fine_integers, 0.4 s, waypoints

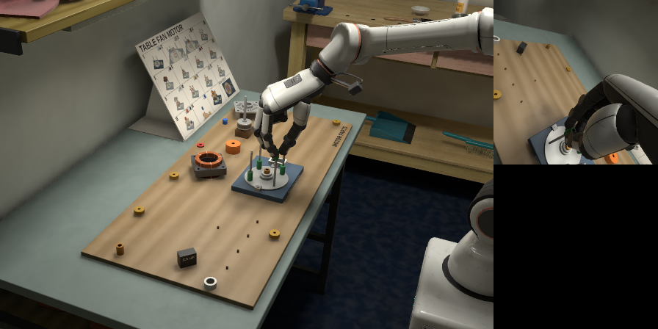R 565 -10 140, 7 -2 -100, 85 52 5, 3, tips 21 55 177, 33 79 178, 9 79 177, -14 61 80, -32 59 72. Base. Camera 213 1103 766, 31 -81 -50, -92 -38 4
56469,-976,14015,15075,26724,219,258,2061,5523,17662,3323,7945,17751,925,7877,17748,-1415,6092,7973,-3155,5893,7207,0,0,0

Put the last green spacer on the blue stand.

56437,-986,12709,15074,26727,220,0,2159,6187,17459,3322,7647,17651,895,7519,17603,-1441,6054,8008,-3083,5892,7244,-16,-25,-5
